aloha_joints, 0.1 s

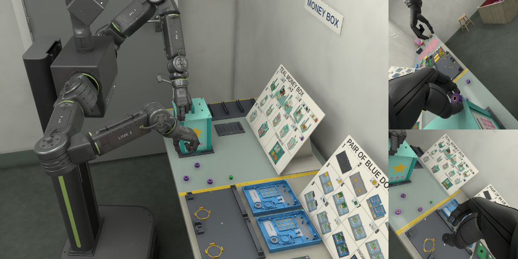R joints 117 91 -107 123 92 -61 5, 432 -329 259, 0 0 -100, 88 48 0, 22, tips 13 21 105, 20 56 105, 5 56 105, -8 34 55, -18 33 50. L joints 135 11 -144 123 47 1 71, 390 -26 189, 1 -2 -100, -23 97 -2, 13, tips 13 -25 104, 20 -50 105, 5 -51 104, -8 -36 47, -18 -35 42. Torso joints 731. Base. Camera 523 -1386 1092, -5 82 -58, 100 5 -2
[2.348, 0.195, -2.509, 2.148, 0.817, 0.021, 1.246, 0.16, 0.013, -0.025, 0.104, 0.020, -0.050, 0.105, 0.005, -0.051, 0.104, -0.008, -0.036, 0.047, -0.018, -0.035, 0.042, 2.045, 1.588, -1.873, 2.153, 1.610, -1.073, 0.083, 0.28, 0.013, 0.021, 0.105, 0.020, 0.056, 0.105, 0.005, 0.056, 0.105, -0.008, 0.034, 0.055, -0.018, 0.033, 0.050, 0.731, 0.000, 0.000, 0.000]

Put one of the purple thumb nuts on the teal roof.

[2.344, 0.134, -2.569, 2.010, 0.453, 0.362, 1.334, 0.00, 0.014, -0.040, 0.099, 0.019, -0.044, 0.103, 0.005, -0.047, 0.103, -0.008, -0.036, 0.047, -0.018, -0.035, 0.042, 2.045, 1.587, -1.873, 2.152, 1.611, -1.074, 0.084, 0.28, 0.013, 0.021, 0.105, 0.020, 0.056, 0.105, 0.005, 0.057, 0.105, -0.008, 0.033, 0.055, -0.018, 0.033, 0.050, 0.731, 0.000, 0.000, 0.000]
